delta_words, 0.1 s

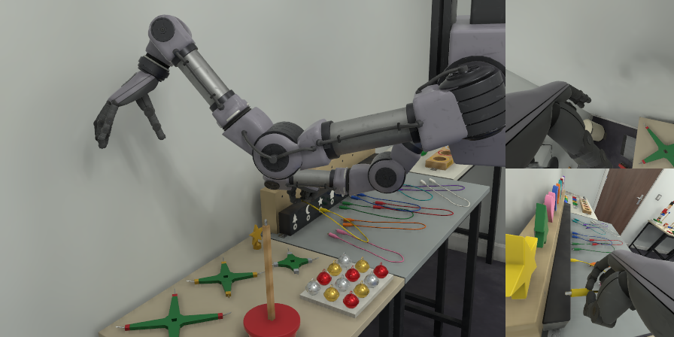R 108 693 1593, -12 97 22, 91 2 41, 0, tips 14 39 108, 21 53 110, 5 45 63, -12 43 55, -28 40 51. L -269 309 1096, 2 99 -10, 98 0 19, 96, tips 15 12 123, 26 -105 124, 5 -106 125, -16 -106 122, -40 -102 103. Base. Camera 806, -2 34 94, 100 6 0

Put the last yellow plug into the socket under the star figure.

R left 10 away 7 tipnear 2 tipright 1 open 1t503504499i500495497m500500500r500500500l500499500 L right 0 tipaway 0
